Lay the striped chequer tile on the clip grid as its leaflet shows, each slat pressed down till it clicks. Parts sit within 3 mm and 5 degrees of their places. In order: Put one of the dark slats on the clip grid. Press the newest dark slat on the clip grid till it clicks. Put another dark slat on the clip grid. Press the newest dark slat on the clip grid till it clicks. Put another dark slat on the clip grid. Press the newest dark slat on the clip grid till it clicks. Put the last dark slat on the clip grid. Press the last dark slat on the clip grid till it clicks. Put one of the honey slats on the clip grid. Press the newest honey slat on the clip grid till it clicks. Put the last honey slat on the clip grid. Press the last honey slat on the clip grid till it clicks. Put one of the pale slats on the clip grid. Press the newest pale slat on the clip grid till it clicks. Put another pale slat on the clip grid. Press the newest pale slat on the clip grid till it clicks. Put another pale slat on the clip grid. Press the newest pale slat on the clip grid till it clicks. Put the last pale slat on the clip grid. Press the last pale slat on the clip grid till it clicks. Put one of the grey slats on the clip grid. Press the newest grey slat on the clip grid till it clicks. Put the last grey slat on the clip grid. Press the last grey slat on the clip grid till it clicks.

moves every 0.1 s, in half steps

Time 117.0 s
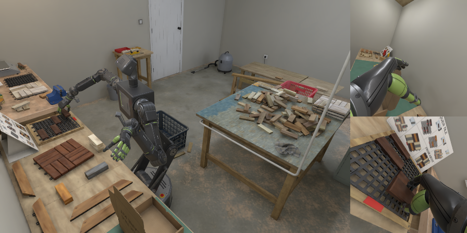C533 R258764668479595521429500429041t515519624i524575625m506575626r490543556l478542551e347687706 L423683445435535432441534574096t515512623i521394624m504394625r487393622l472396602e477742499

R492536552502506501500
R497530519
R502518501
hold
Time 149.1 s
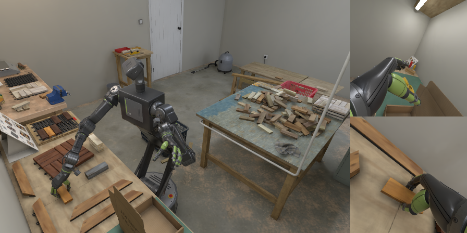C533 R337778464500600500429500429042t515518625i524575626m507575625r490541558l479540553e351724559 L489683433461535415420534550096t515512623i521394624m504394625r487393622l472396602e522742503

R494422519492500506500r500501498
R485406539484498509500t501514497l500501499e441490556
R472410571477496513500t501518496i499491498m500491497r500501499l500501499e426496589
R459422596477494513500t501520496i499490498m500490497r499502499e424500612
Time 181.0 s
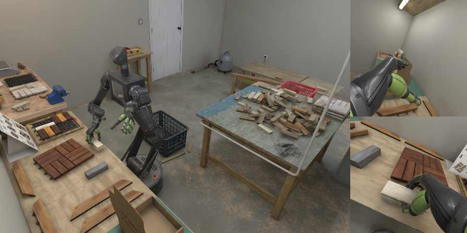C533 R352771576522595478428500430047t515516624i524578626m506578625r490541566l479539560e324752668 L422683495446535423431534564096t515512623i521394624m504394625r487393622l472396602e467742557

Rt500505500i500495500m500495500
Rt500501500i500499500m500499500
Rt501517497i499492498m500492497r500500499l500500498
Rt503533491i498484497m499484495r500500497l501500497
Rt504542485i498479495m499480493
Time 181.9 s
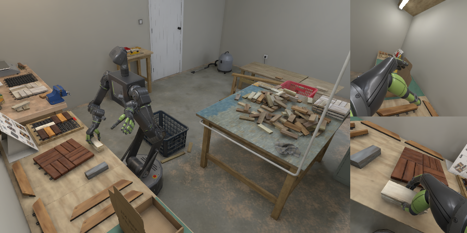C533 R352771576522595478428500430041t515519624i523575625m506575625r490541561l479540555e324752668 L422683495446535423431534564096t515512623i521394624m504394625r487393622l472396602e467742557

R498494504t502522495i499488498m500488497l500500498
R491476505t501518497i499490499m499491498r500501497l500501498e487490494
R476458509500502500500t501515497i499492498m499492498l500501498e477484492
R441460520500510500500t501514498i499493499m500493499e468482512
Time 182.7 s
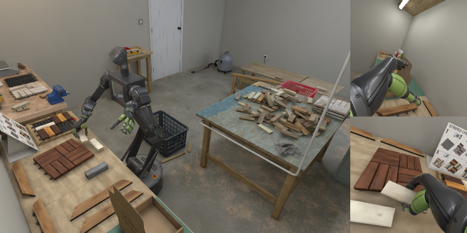C533 R326764584518595474416500445042t515518624i523574625m506575625r490542556l478542551e313746678 L422683495446535423431534564096t515512623i521394624m504394625r487393622l472396602e467742557

R376496543499538502500t502524494m500489497e477484547
R377498546500542500500i499489498e480484539
R375498550500546500500e483484534
R377498555500548500500e487486529
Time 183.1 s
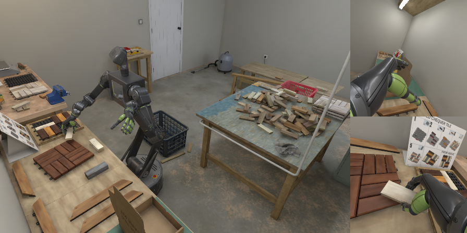C533 R295764594507595469403500478041t515518624i523575625m507575625r490543556l478542551e309743687 L422683495446535423431534564096t515512623i521394624m504394625r487393622l472396602e467742557

R378498557499548502500e487486525
R381498561499548502500e488486521
R382496564499550502500t501523495e489486515
R385496567500550500500e489486510
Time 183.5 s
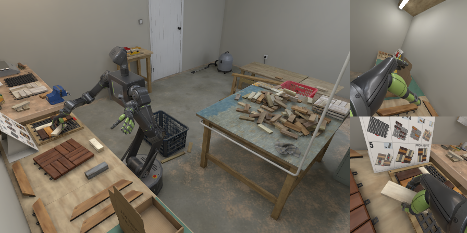C533 R269764607496595469401500514041t515518624i523575625m507575625r490543556l478542551e306740692 L422683495446535423431534564096t515512623i521394624m504394625r487393622l472396602e467742557

R388498570500548500500e488486508
R391498574500546500500e486484507
R393498577501546503500t502522495m499490497e485482504
R396496581501542503500e485482504
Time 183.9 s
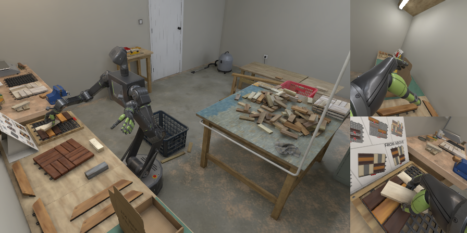C533 R244765623486595472412500547041t514518624i523575625m506575625r490543556l478542551e303736694 L422683495446535423431534564096t515512623i521394624m504394625r487393622l472396602e467742557

R397496583499540502500e484480502
R398498586500538500500e482476501
R401498585500532500500
R409500582499526502500
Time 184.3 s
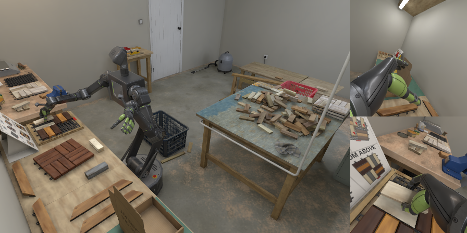C533 R222765641479595477427501568041t514518624i523575625m506575625r490543556l478542551e300731694 L422683495446535423431534564096t515512623i521394624m504394625r487393622l472396602e467742557

R423506571499520502500
R450516548
R477522523
R492514508501500503500
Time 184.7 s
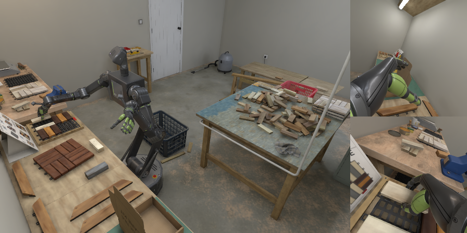C533 R212769650478595478432501573041t514518624i523575625m506575625r490543556l478542551e298729694 L422683495446535423431534564096t515512623i521394624m504394625r487393622l472396602e467742557

hold
hold
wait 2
R502498501
R503498499
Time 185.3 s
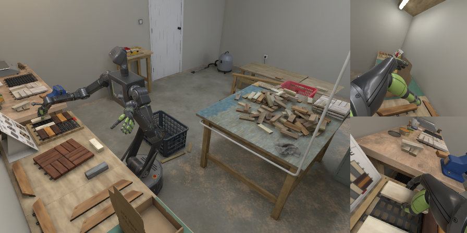C533 R212770650477595478432500573041t514518624i523575625m506575625r490543556l478542551e298729693 L422683495446535423431534564096t515512623i521394624m504394625r487393622l472396602e467742557

hold
hold
R504496502
hold
hold
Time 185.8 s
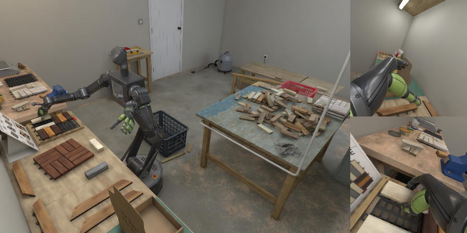C533 R212770650477595478432500573041t514518624i523575625m506575625r490543556l478542551e298729694 L422683495446535423431534564096t515512623i521394624m504394625r487393622l472396602e467742557

R500508500504500511500
R500518500509502519500
R503520499509500519500
R504514500505500513500
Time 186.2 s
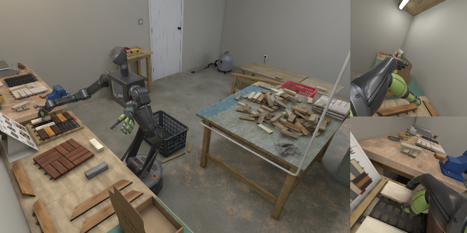C533 R212773650467593483432489573041t514518624i523575625m506575625r490543556l478542551e300732694 L422683495446535423431534564096t515512623i521394624m504394625r487393622l472396602e467742557

R506508501504500506500
R505506502504500500500
R503504503504500495500
R502504501506502492500
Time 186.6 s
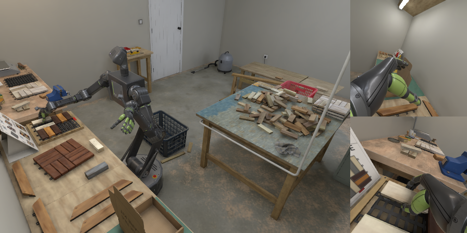C533 R212775650466593486432486572041t515518624i523575625m506575625r490543556l478542551e301733693 L422683495446535423431534564096t515512623i521394624m504394625r487393622l472396602e467742557

R503502497
R506500496500500496500
R503496499494500493500
R499498502491500491500t500517497i500492499m500492498
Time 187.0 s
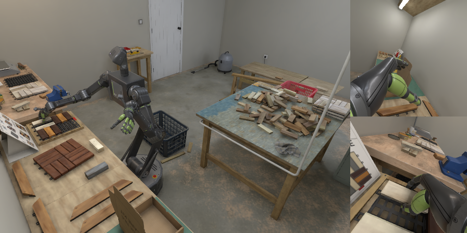C533 R213776650471595486432490573041t515518624i523575625m506575625r490543556l478542551e300732691 L422683495446535423431534564096t515512623i521394624m504394625r487393622l472396602e467742557

Rt500506499i500497499m500497499
R502498501496500498500t500499500i500501500m500501500
Rt500497500i500503500m500503500
Rt500495500i500504500m500504500
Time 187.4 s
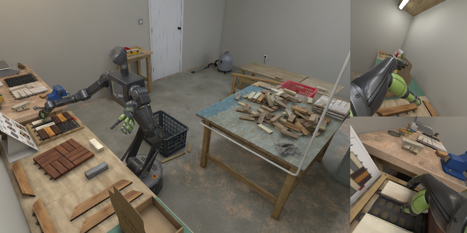C533 R213776650473595483432494573046t514516624i523577625m506577625r490543556l478542551e300732691 L422683495446535423431534564096t515512623i521394624m504394625r487393622l472396602e467742557

Rt501493500i500506500m500506500r500500503l500498504
Rt501496500m500504500r500499504l500499503
Rt500499500i500502500m500501500r500498507l501498505
R502494501l500500503
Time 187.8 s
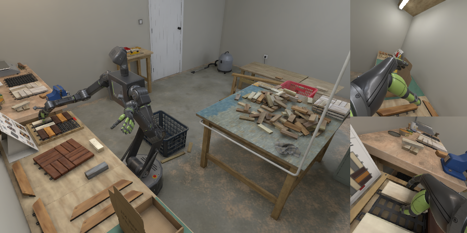C533 R213776649473595483432494573056t515511624i524583625m506583625r490541561l478540555e300732691 L422683495446535423431534564096t515512623i521394624m504394625r487393622l472396602e467742557

R502482501i500499500r500501503l500500503
R501470503r500500502l500500502e491488505
R501468503505502498500e490484498
R499472502511502496500l501500501e489484486
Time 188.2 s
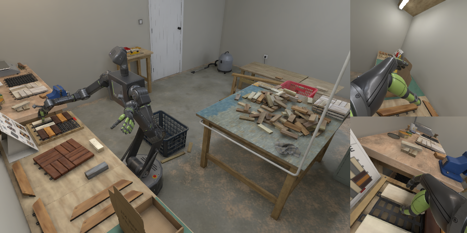C533 R213771650473595485433493573055t515512624i523582625m506582625r490541565l478540558e298730692 L422683495446535423431534564096t515512623i521394624m504394625r487393622l472396602e467742557

R491480511515504496500r500499501l501500501
R479488522518504495500
R474494528519504496500r500500501
R474496528517504497500
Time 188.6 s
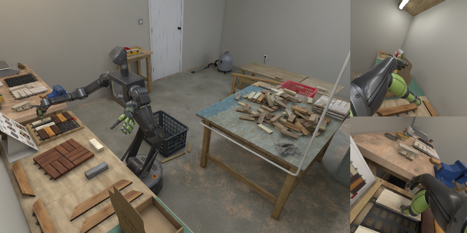C533 R209769654477597498434486574055t515512624i523582625m506582625r490540566l479540559e296726687 L422683495446535423431534564096t515512623i521394624m504394625r487393622l472396602e467742557

R486496518510502498500
R497496507
hold
hold
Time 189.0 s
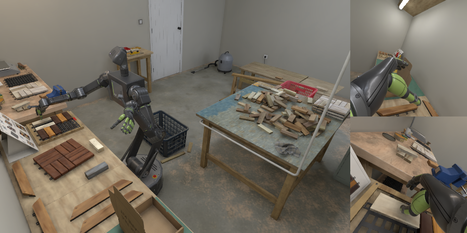C533 R207768656478597502434483574055t515512624i523582625m506582625r490540566l479540559e295724685 L422683495446535423431534564096t515512623i521394624m504394625r487393622l472396602e467742557

R501506503
R499520502
R499526502
R499520502
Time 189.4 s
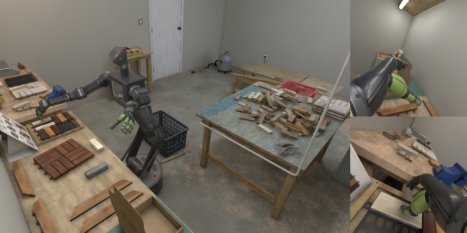C533 R206771656477597502434483574055t514512624i523582625m506582625r490540566l479540559e295725684 L422683495446535423431534564096t515512623i521394624m504394625r487393622l472396602e467742557

R501524503
R501528503t501500501
R500530504t502499501
R500532504t502498501
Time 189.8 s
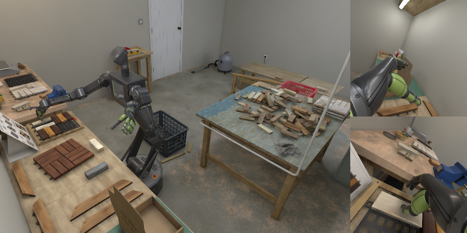C533 R206771656477597501434484574053t514514624i523582625m506582625r490540566l479540559e295725683 L423683495446535423431533564096t515512623i521394624m504394625r487393622l472396602e467742557

R499536506t502497501
R500538504
Rt503496501
R498538504
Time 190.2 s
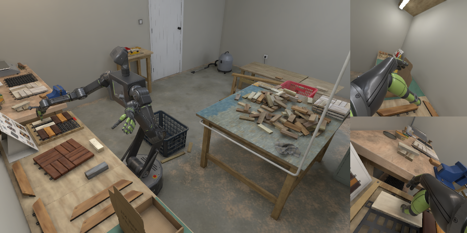C533 R207771656478597500434485574053t514514624i523582625m506582625r490540566l479540559e295725683 L423683495446535423431533564096t515512623i521394624m504394625r487393622l472396602e467742557

Rt503495501
Rt503495501
R500538504
Rt504494501
hold
R504514502504502502500t504491501i500503500m500503500
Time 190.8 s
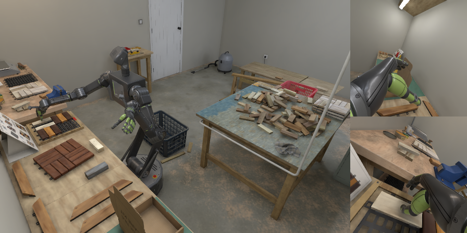C533 R206771656478598499434486574054t514513624i523582625m506582625r490540566l479540559e295724683 L423683495446535423431534564096t515512623i521394624m504394625r487393622l472396602e467741557

R510474498502500501500t504490501
R529448478500494504500t502489500i500502500
R565446457499486508500t499499500
R597468438499478508500t497504499
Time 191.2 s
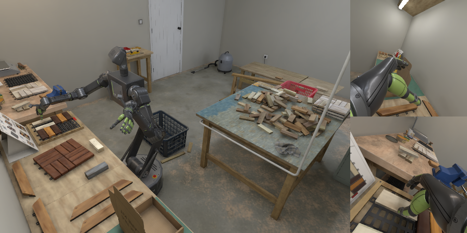C533 R213764651476597497431485571066t518504625i524584625m506585625r490540566l479540559e296727689 L421683495446535423431534564096t515512623i521394624m504394625r487393622l472396602e467742557

R612486431499472508500e524532539
R614498426498466510500t498503500e526530536
R613504428498462510500e526528529
R613504428500458509500t500501500e525526522
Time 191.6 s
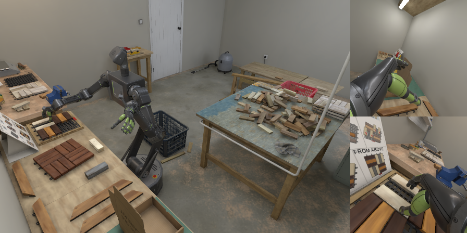C533 R236763636470595490418480553061t515509625i524584625m506585625r490540566l479540559e302734697 L422683495446535423431534564096t515512623i521394624m504394625r487393622l472396602e467742557

R614504430503456508500e521522516
R618502432505454509500e517518510
R619502435508452508500e514516502
R618502436511452505500e512516492
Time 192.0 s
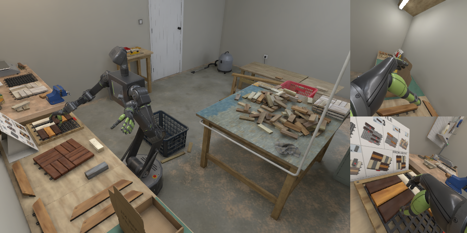C533 R261763621469593483406473522060t515509624i524584625m506585625r490540566l479540559e306738699 L422683495446535423431534564096t515512623i521394624m504394625r487393622l472396602e467742557

R617502438513452501500e508514482
R618502441516452498500e508512473
R618502441518452495500e505512463
R619500444518452493500e506512452
